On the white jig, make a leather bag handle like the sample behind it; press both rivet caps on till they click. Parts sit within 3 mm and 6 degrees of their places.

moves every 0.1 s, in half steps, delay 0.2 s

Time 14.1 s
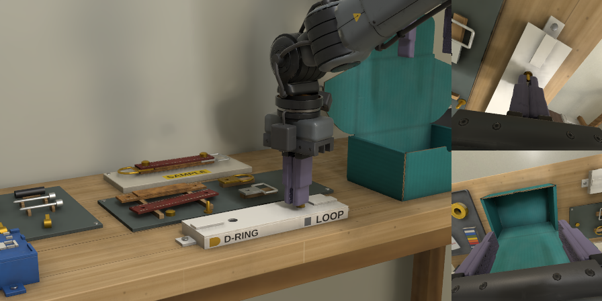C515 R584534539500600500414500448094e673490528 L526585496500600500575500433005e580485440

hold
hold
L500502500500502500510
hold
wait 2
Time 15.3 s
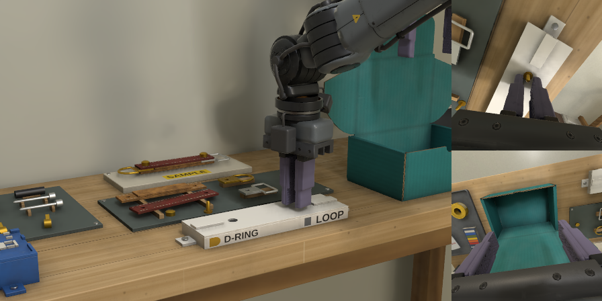C515 R584534539500600500414500448094e673490528 L526586496500600500574500433015e580485440

L472454504500508500500
L444456505500514500500
L421470510500518500500
L410488511500520500500
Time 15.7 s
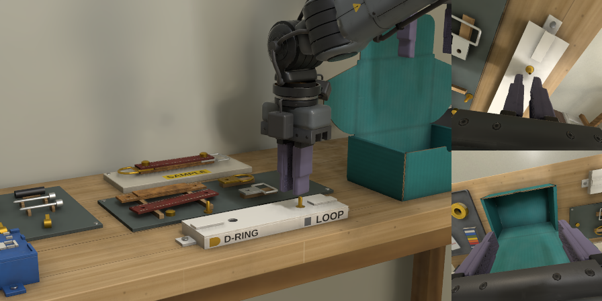C515 R584534538500600500414500448094e673490527 L522578496500600500571500430015e580485440

L404498512500520500500
L405502509500520500500
L420514508500520500500e426510529
L440526505500516500500e432504517
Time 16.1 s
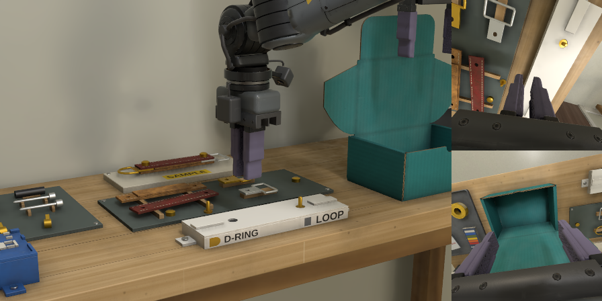C515 R584534539500600500414500448094e673490528 L502575498500600500560500420015e568489450

L467530502500510500500
L490528502
L503520501500502500500
L502506499
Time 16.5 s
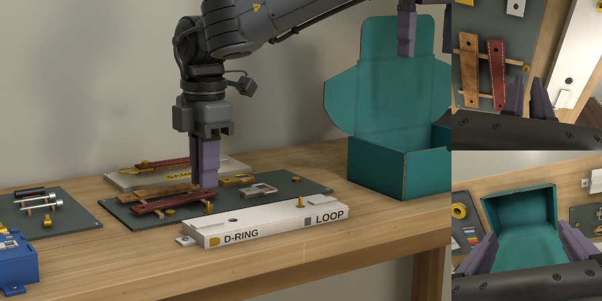C515 R583534539500600500414500448094e673490528 L491580499500600500551500414015e558489452

hold
hold
L501514502
L499526503
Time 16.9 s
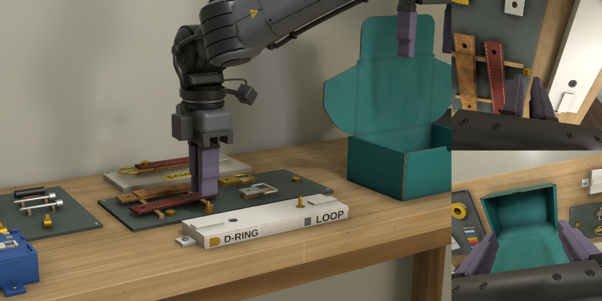C515 R584534539500600500414500448094e673490528 L491582499500600500550500414015e557489453

L501528502
L500524500
L500514500
hold
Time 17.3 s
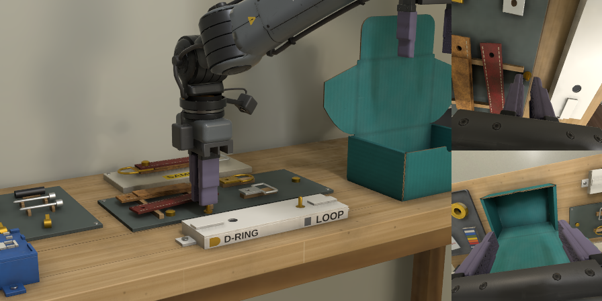C515 R584534539500600500414500448094e673490528 L491587500500600500550500414015e554489453

hold
L500500500500500500485
hold
hold
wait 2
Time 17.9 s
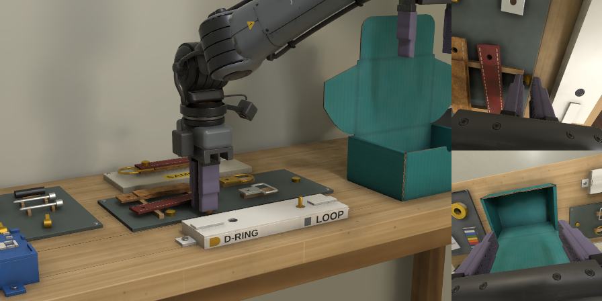C515 R584534539500600500414500448094e673490528 L491589500500600500551500414015e554489454

hold
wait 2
L500480500
L501458497
L508438486
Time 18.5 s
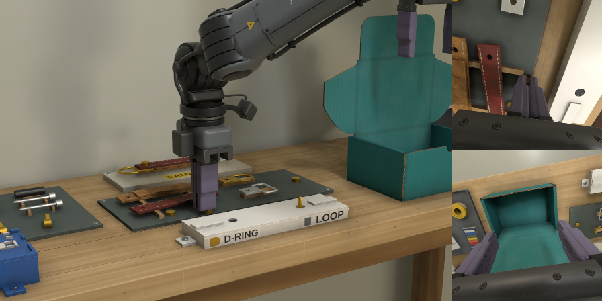C515 R584534539500600500414500448094e673490528 L491588500500600500551500414005e554489454

L517428470
L530448442
L540482424
L538518429e538490458
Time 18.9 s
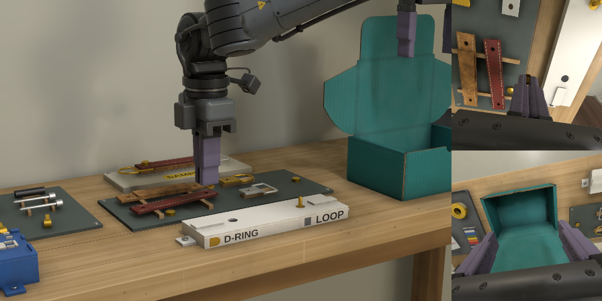C515 R584534539500600500414500448094e673490527 L493576497500600500551500414005e562489451

L526542450e509490461
L512546474
L504536492
L500520500
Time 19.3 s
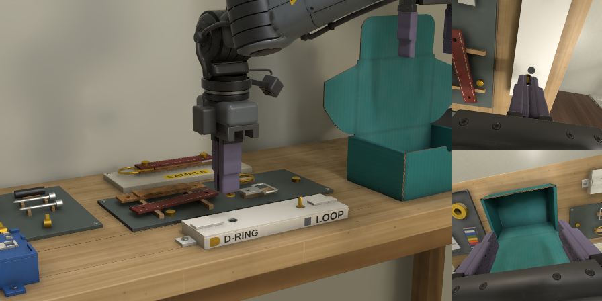C515 R584534538500600500414500448094e673490527 L500578482500600500551500414005e571487443

hold
hold
hold
L502506499500498500500
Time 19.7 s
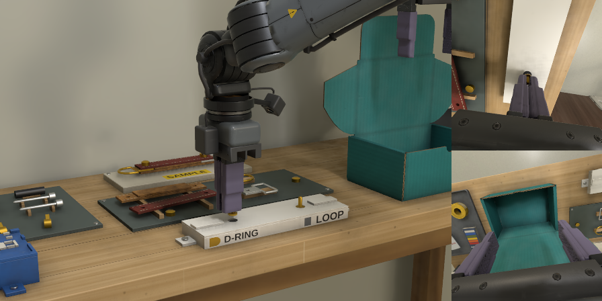C515 R584534539500600500414500448094e673490528 L500583481500600500551500414005e569487442

L500512500
L498512501
L498508501
L500506500
hold
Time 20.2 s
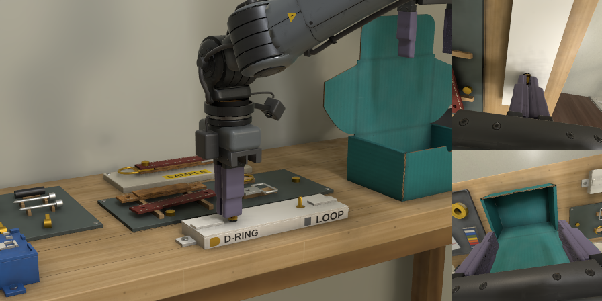C515 R584534539500600500414500448094e673490528 L500585481500600500551500414005e568487442

hold
L502494499
L502486499
hold
L498496501
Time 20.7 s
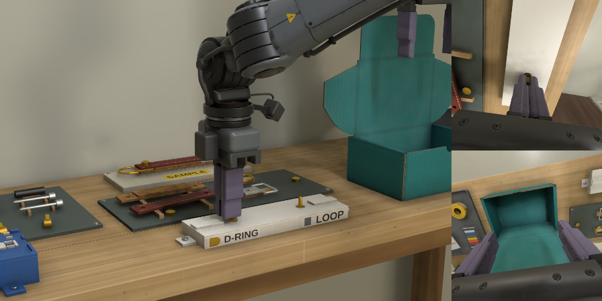C515 R584534539500600500414500448094e673490528 L500584481500600500551500414005e569487442

hold
hold
L502504499
L503510501
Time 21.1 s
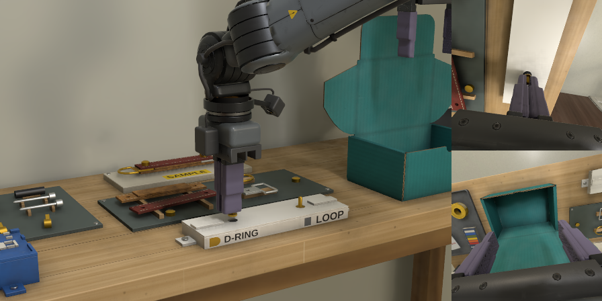C515 R584534539500600500414500448094e673490528 L500583481500600500551500414005e569487442

L501512502
L499508503
L500504500
hold
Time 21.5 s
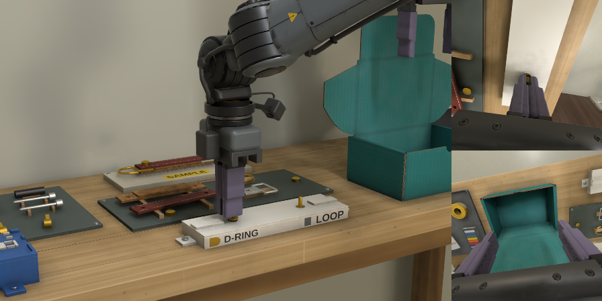C515 R584534539500600500414500448094e673490528 L501585481500600500551500414005e568487442

hold
hold
L501502502
L501502502500502500510
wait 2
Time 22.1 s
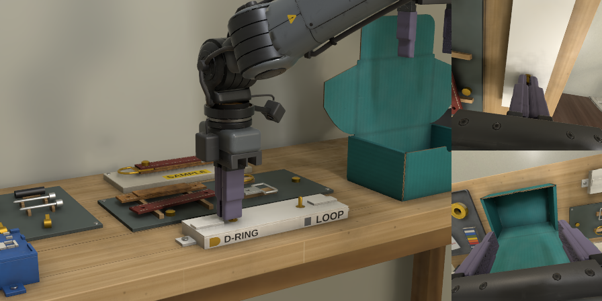C515 R584534539500600500414500448094e673490528 L501586481500600500551500414005e568487442

hold
hold
hold
hold
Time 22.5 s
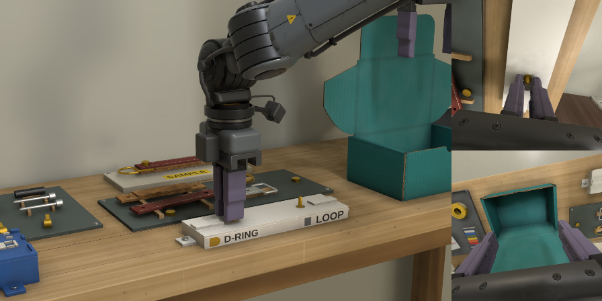C515 R584534539500600500414500448094e673490528 L501586482500600500551500414015e568487442

hold
L500482500
L497464503500498500522
L482456521
L466456542500500500500
L451468563
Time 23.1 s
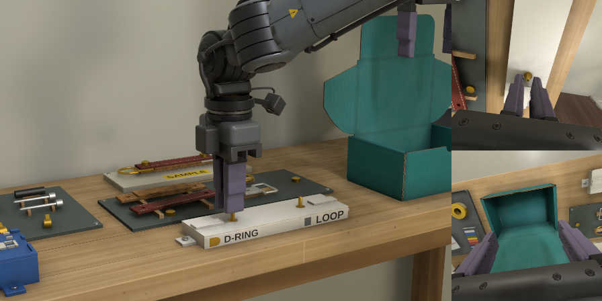C515 R584534539500600500414500448094e673490528 L500582482500600500551500414015e570487443

L445488571
L441496577
L443498576
L442500574e424496547
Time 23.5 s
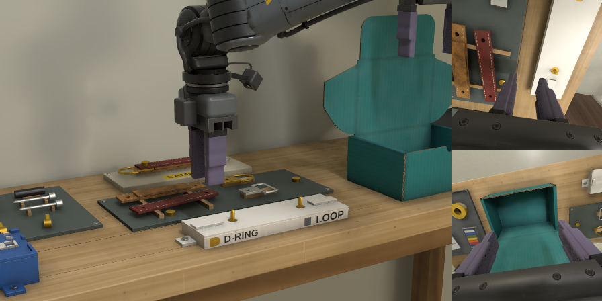C515 R584534539500600500414500448094e673490528 L491575494500600500551500414037e562489451

L443504572
L449512563
L462522552
L480528527
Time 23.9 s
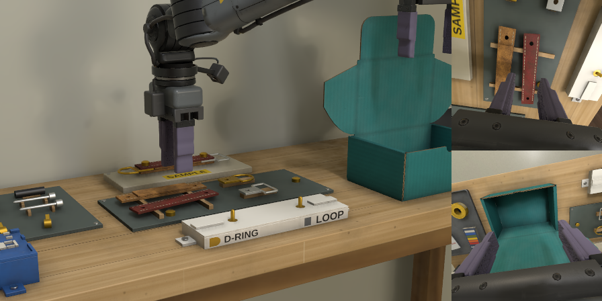C515 R584534539500600500414500448094e673490528 L478575511500600500551500414037e546488462

L494528507
L502518499
hold
hold
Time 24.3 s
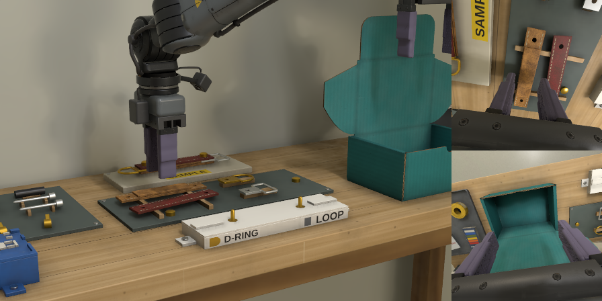C515 R584534539500600500414500448094e673490528 L473581518500600500551500414037e536486470

hold
L499516498
L499530498
L500530500
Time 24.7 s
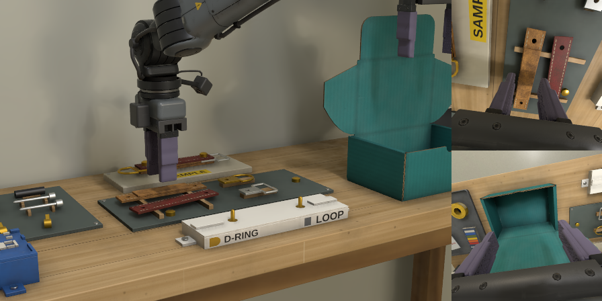C515 R584534539500600500414500448094e673490528 L473582518500600500551500414037e536485470

L500524500
L500514500
hold
hold
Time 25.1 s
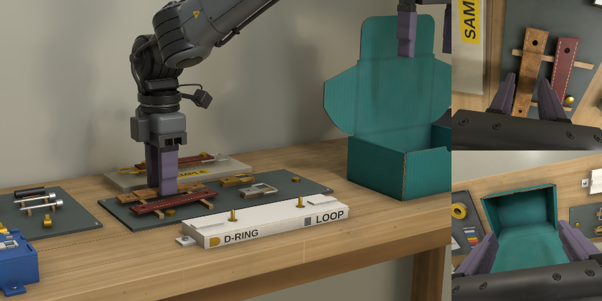C515 R584534539500600500414500448094e673490528 L472588518500600500551500414037e533484473

L500500500500500500463
hold
hold
hold
hold
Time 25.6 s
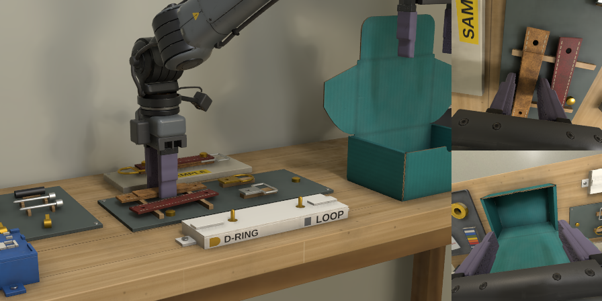C515 R584534539500600500414500448094e673490528 L472588518500600500551500414027e533484473

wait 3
L500480500
L506458498
L524444485
L545440471
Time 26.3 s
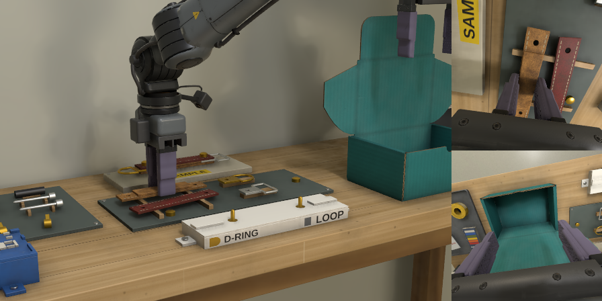C515 R584534539500600500414500448094e673490528 L472587518500600500551500414027e534485472

L566458454
L582480445
L589496440e584504438
L589500440
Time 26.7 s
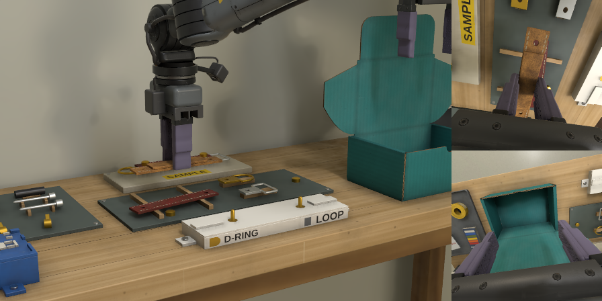C515 R584534539500600500414500448094e673490527 L481575512500600500551500414027e549489462

L588502442
L586504445
L579510448
L566518454
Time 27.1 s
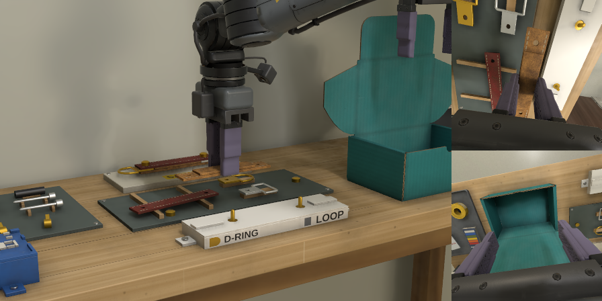C515 R584534539500600500414500448094e673490527 L501574499500600500551500414027e567488448

L540526475
L512530493
L498520501
hold
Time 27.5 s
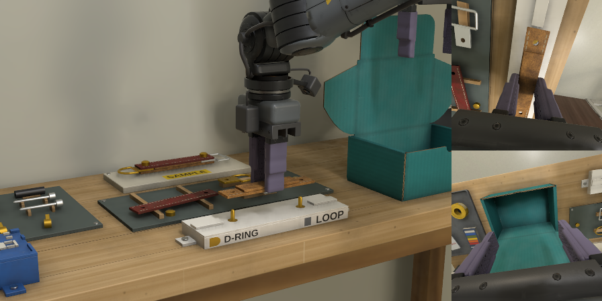C515 R584534538500600500414500448094e673490527 L515578490500600500551500414027e577485438

hold
hold
L498508501
L498514501500502500500e486500497
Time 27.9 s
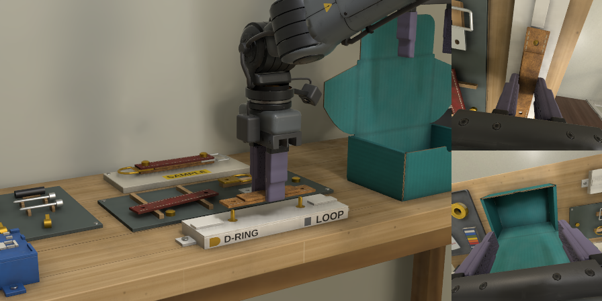C515 R584534539500600500414500448094e673490528 L515581490500600500551500414027e576485438

L500514500e486500497
L499512498e491502499
L500508500
hold
